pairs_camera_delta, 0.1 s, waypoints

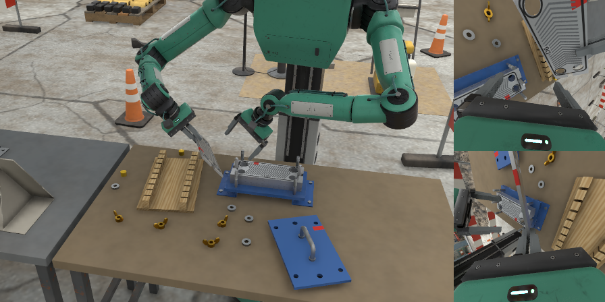R -103 -44 1562, 61 63 48, -76 64 13, 4. L 45 -24 1567, -50 63 59, -66 -72 21, 110. Base. Camera 1879, 1 -85 -53

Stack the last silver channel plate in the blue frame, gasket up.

R: position x=+14 y=-2 z=-1 rotation rx=+3.0 ry=+8.5 rz=+1.1 grip=-4 | L: position x=-19 y=-6 z=-13 rotation rx=+4.5 ry=-11.3 rz=-2.2 | base forward=+0 left=-1 turn_left=+0.0
